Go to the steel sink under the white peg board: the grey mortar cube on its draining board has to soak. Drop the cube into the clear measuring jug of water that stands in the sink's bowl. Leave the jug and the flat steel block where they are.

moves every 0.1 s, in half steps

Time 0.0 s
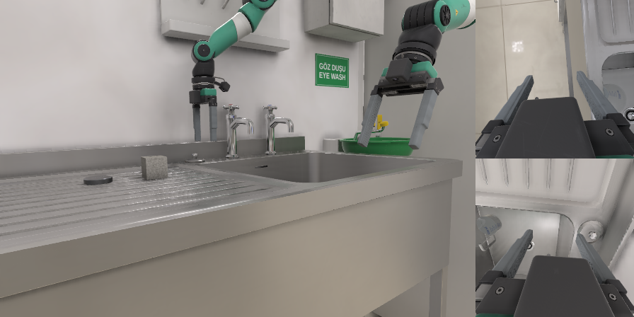C506 R474511498500600500441500581080e516407508 L561511390461588472441500581080e630430440

hold
B504501500
B514503500
B528507500
B542510500
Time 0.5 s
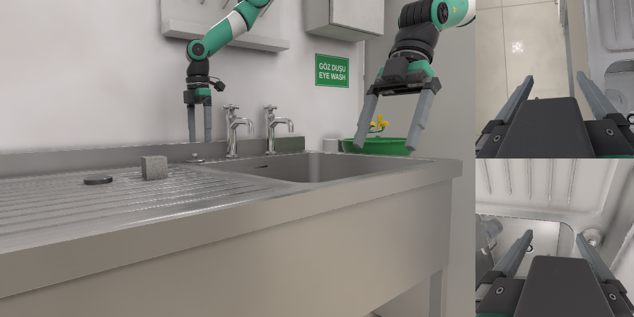C506 R469511492500600500441500581080e513407503 L556511384461588472441500581080e626430436

B552512501
B558513501
B560514500
B559514500
B553512500
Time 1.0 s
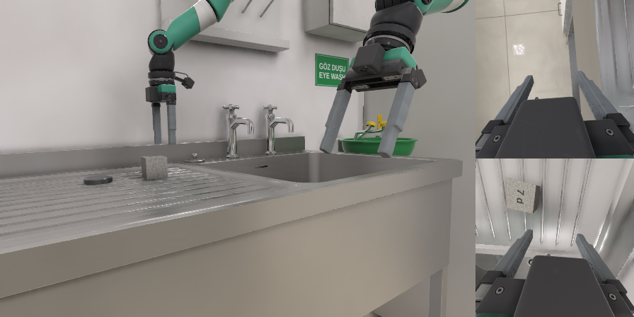C506 R448511467500600500441500581080e493407480 L536510360461588471441500580080e606430413

B544510501
B533508501
B519505500
hold
hold
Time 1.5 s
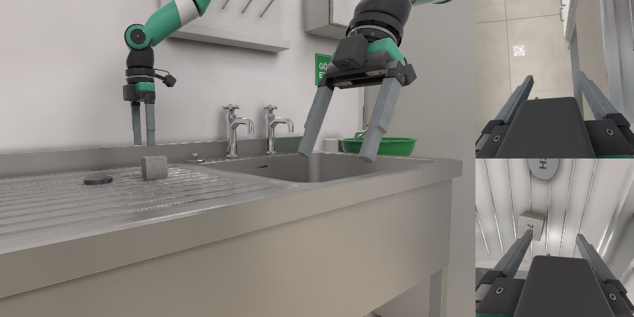C506 R440511458500600500441500580080e482407468 L528511351462588472441500580080e596430401

hold
hold
hold
R510504485497504499500
R520510467493508497500
R529516455492510498500
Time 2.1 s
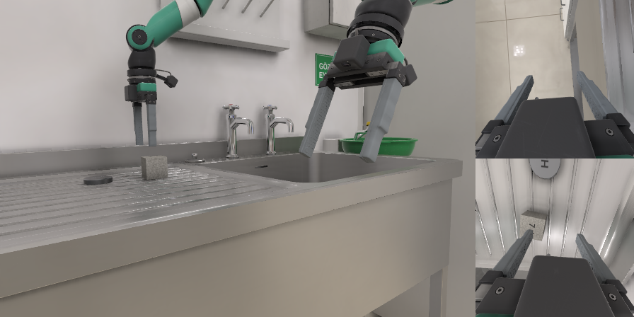C506 R442512456501600499442501582080e483407467 L528511351462588472441500580080e596430401

R530520454490512499500
R526526458492512502500
R523532468492510507500e537528496
R520538479494510513500e548538502
R514540489494510517500
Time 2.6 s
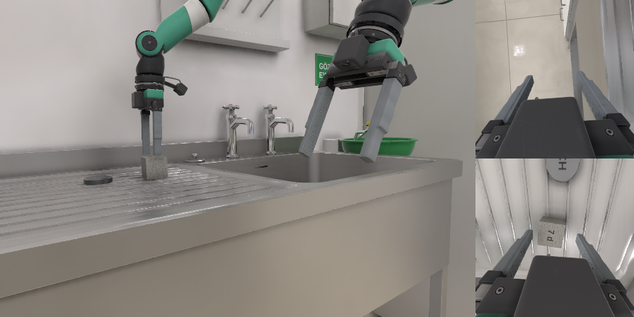C506 R447517448498600493449504586080e489412466 L528511351462588471441500580080e596430401

R511540498496508521500
R507536503496506521500
R504526502498504515500
R501514502
R500504500500502504500
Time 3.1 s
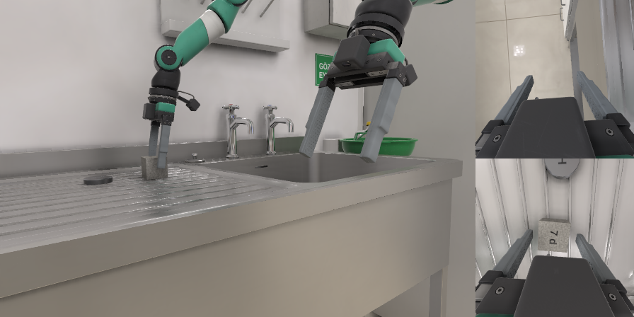C506 R449524448486599491452501588080e496418467 L528511351462588472441500580080e596430401

R500502500501500502460
R500500500500500500460
R498500501500500500460
R500500500500500500460
R501500502500500500460
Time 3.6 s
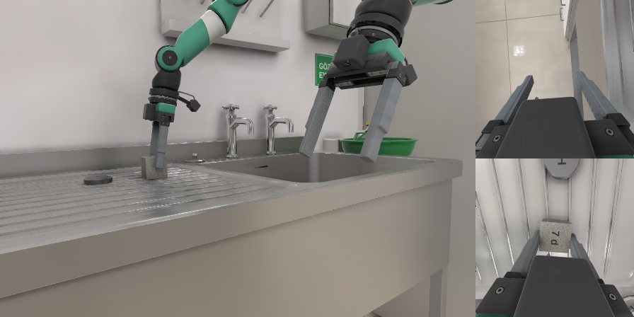C506 R449524448485598492452500588050e497418467 L528511351462588472441500580080e596430401

R501500502500500500490
R501500502500500500490
R500500500500500500490
hold
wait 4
R504494500499494505500
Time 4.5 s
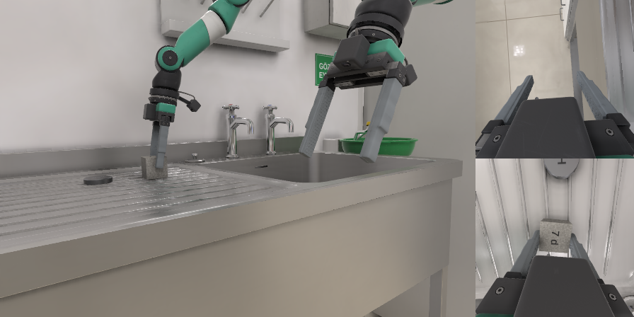C506 R449524448485599492452500588050e497418467 L528511351462588472441500580080e596430401

R509484499497486511500
R515474498496480516500
R526464496495474522500
R541450494494468525500
R563444492495464526500
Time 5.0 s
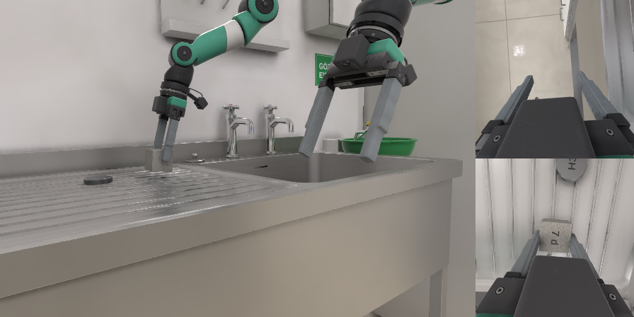C506 R453519448476596486440496580050e516427474 L528511351462588472441500580080e596430401

R581444491495460526500
R600454491497456523500
R613464490499454517500
R625474490502452511500
R632482491504452507500
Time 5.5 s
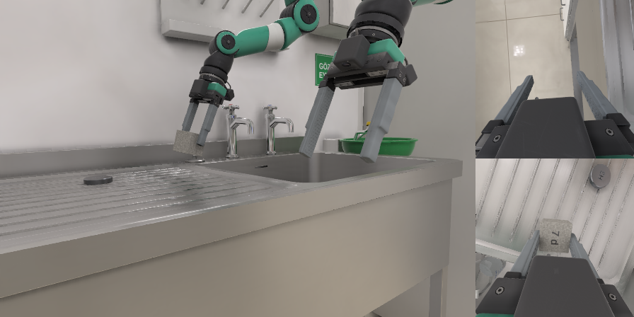C506 R473510446468592476420487559050e544430484 L528511351462588472441500580080e596430401

R638488492507452503500
R640494493508452498500
R642498492509452495500
R643504493507452491500
R642506496507452489500
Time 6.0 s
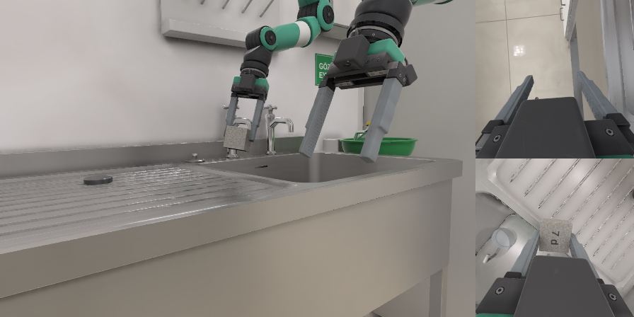C506 R502508445477593472405485528050e556425500 L528511351462588472441500580080e596430401

R643508498506452487500
R642510499505452485500
R639512503504452484500
R635512503504452484500
R629512504502452485500
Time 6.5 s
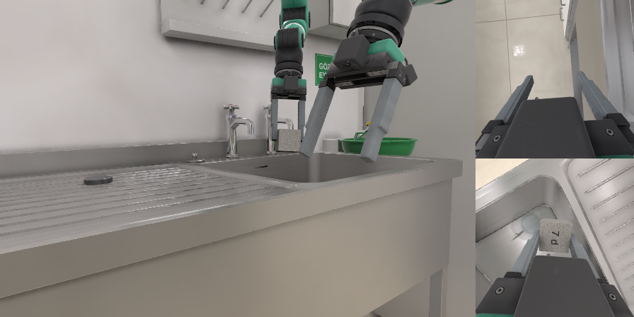C506 R530510445495596471400493494050e542422515 L528511351462588472441500580080e596430401

R620512505503452486500
R609512507503452489500
R585508505502460492500
hold
R523502503
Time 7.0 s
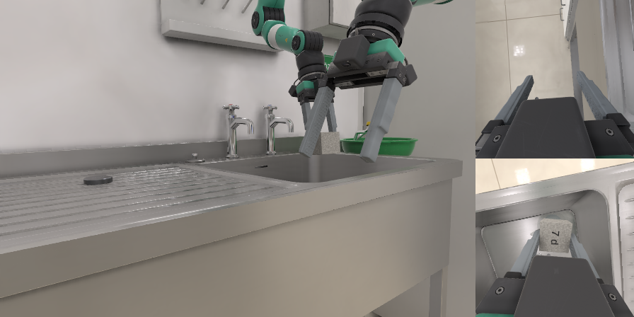C506 R550512446510596474406500465050e523423511 L528511351462588471441500580080e596430401

hold
hold
hold
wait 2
R502502499 L500504500
R502512499e498514501 L500514500e500514500
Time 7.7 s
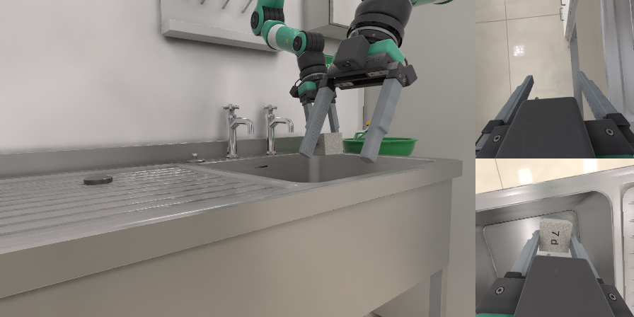C506 R551513446511596474407501464050e523423511 L528511351462588472441500580080e596430401

R500528500e498530501 L500530500e500530500
R500546500e499546503 L500546500e500546500
R500560500e502554499 L500560500e497554499
R500564500e501558497 L500566500e496556498
R500560500e500556500 L500562500e496556498
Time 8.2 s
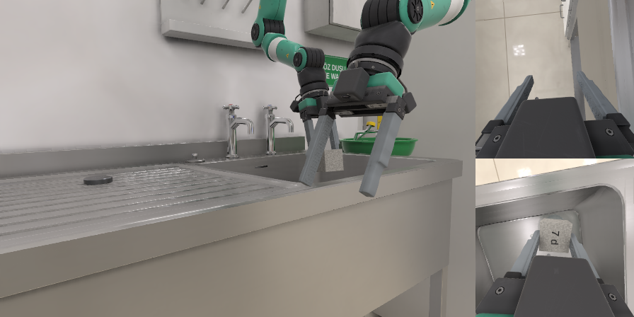C506 R551524446511596474407501464050e523432510 L528522351462588472441500580080e596439401

R500556500e498554501 L500558500e499554498
R500552500e499552503 L500554500e500554500
R500552500e499552503 L500554500e500554500
R498554501e499554503 L500554500e500554500
R498554501e499554503 L500554500e500554500
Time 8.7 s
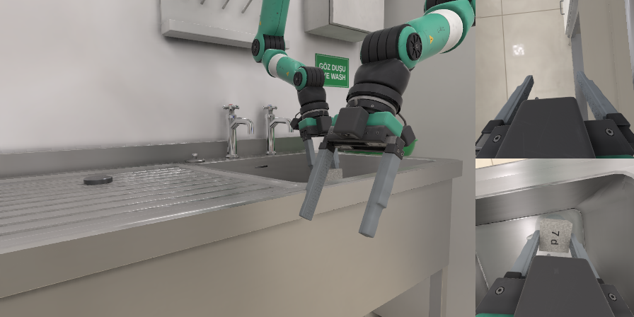C506 R551535446511596474407501464050e523443510 L528533351462588472441500580080e595450401

R500552500e499554503 L500554500e500554500
R500552500e499554503 L500552500e500554500
R500548500e498552504 L500550500e501554502
R500540500e497550507 L500542500e505554504
R500526500e497536507 L500528500e505540504
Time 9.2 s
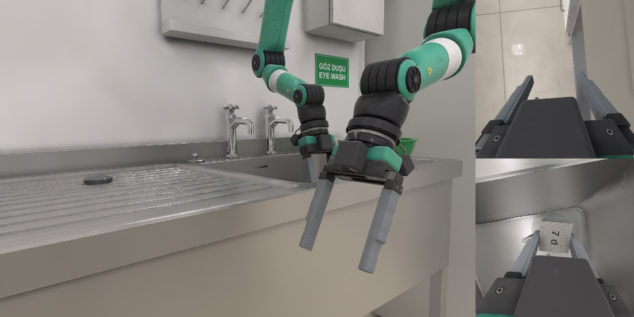C506 R551545446511596474407501464050e523454510 L528543351462588472441500580080e596461401

hold
hold
R500500500
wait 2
R497526499504500502500
R497554499509500504500
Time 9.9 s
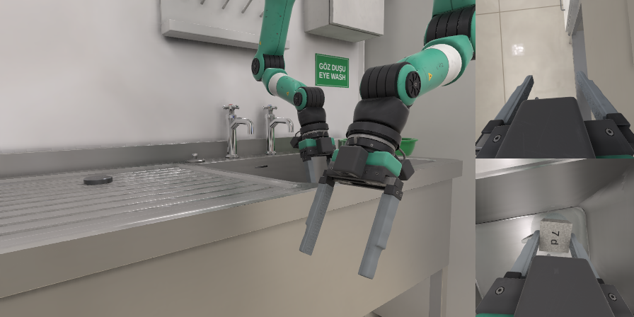C506 R551547446511596474407501464050e523457510 L528544351462588472441500580080e596464401

R496578498516500507500
R495588499519500508500
R496590500520500509500
R496590500520500509500
R498586501519500508500
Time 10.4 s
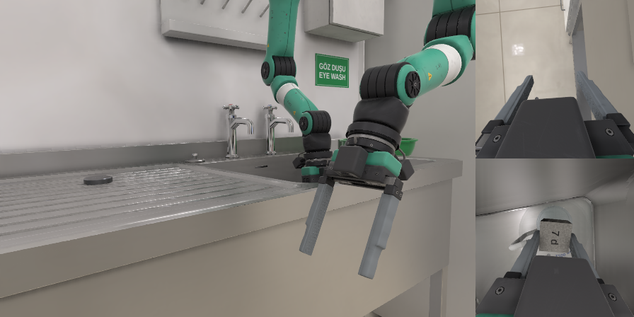C506 R550565446505599486407500464050e530462496 L528544351462588471441500580080e596464401

R498582501519500508500
R498572501519500508500
R498558501517500506500
R499536503
R499516503508500502500
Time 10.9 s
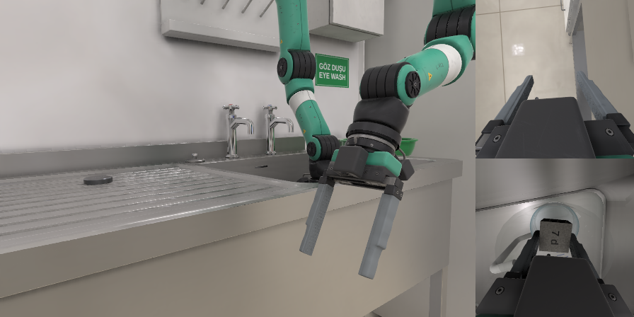C506 R550579446501600498407500464050e539463473 L528544351462588471440500580080e596464401

hold
hold
hold
hold
R500502500500500500510
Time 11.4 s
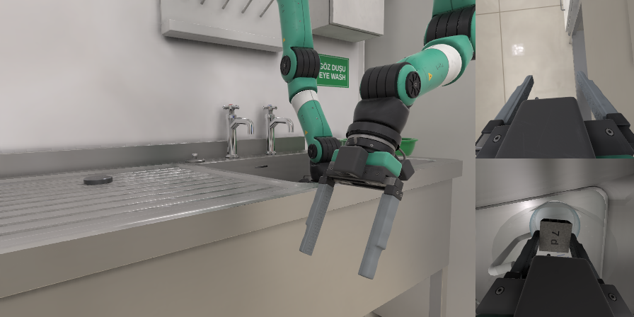C506 R550580446500600500407500464050e540463471 L528544351462588472441500580080e596464401

hold
hold
hold
R500490500497500499500
R500472500493500497500
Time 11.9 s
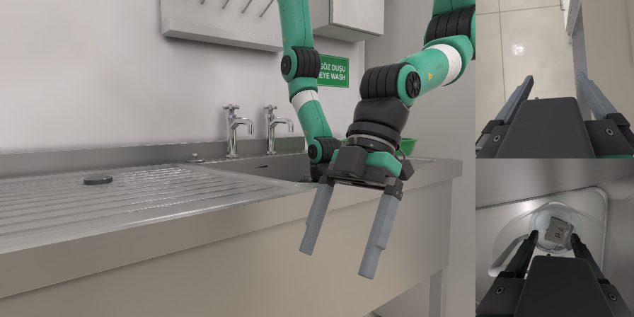C506 R550580446500600499407500464060e540463471 L528544351462588472441500580080e596464401

R499456503489500497500
R499436503485500495500
R500418500481500492500
R500402500478500490500
R500392500475500489500
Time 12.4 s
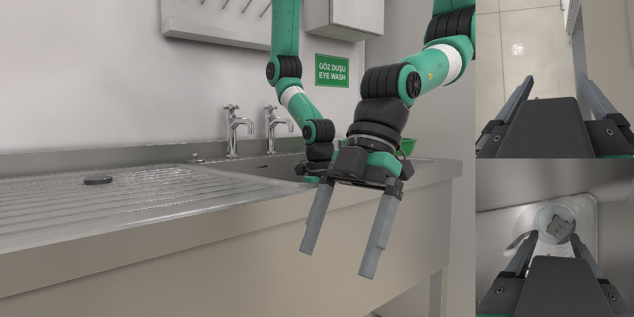C506 R550567446504599489407500464060e531463493 L528544351461588472441500581080e596464401

R500386500473500490500
R500386500473500490520
R500390500476500491500
R500396500476500491500
R500418500481500492500
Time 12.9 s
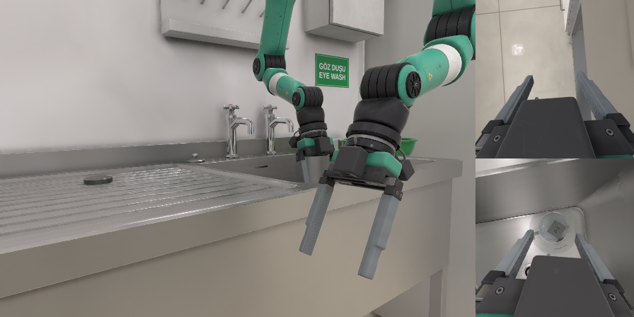C506 R550546446510596474407500464077e523456513 L528544351461588472441500581080e596464401

R500450500
hold
R502494499497500499500
hold
R500500500
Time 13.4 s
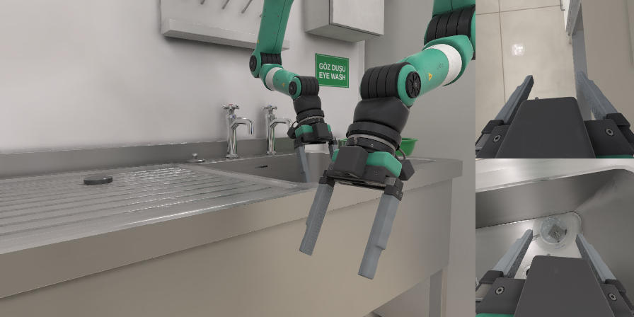C506 R550538446513594467407500464080e521453517 L528544351462588472441500580080e596464401

hold
hold
hold
hold
hold
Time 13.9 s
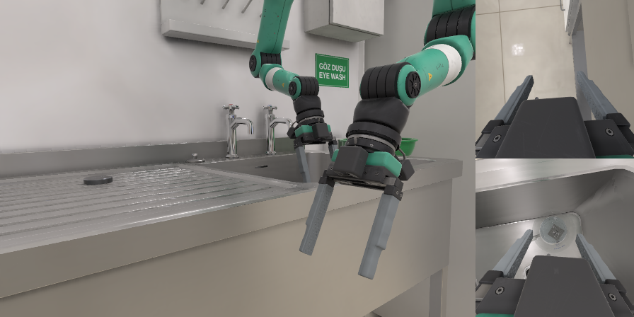C506 R550538446513594467407500464080e521453517 L528544351462588472441500580080e596464401

hold
hold
hold
hold
hold
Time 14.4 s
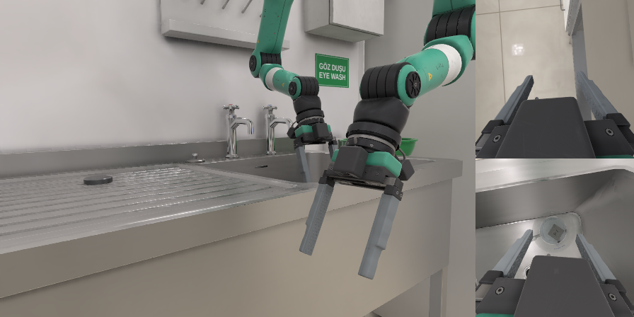C506 R550538446513594467407500464080e521453517 L528544351462588472441500580080e596464401

hold
hold
hold
hold
hold
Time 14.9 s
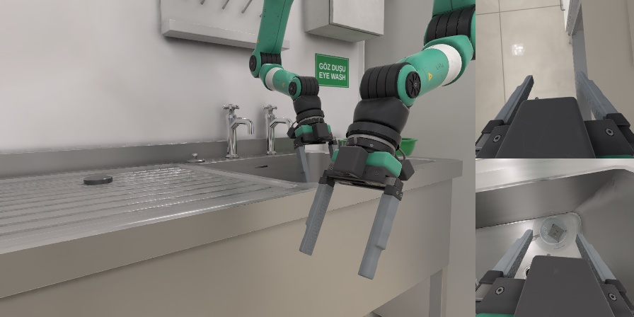C506 R550538446513594467407500464080e521453517 L528544351462588472441500580080e596464401

hold
hold
hold
hold
hold
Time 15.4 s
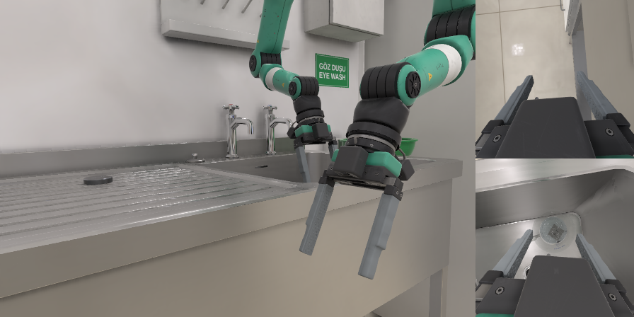C506 R550538446513594467407500464080e521453517 L528544351462588472441500580080e596464401

done
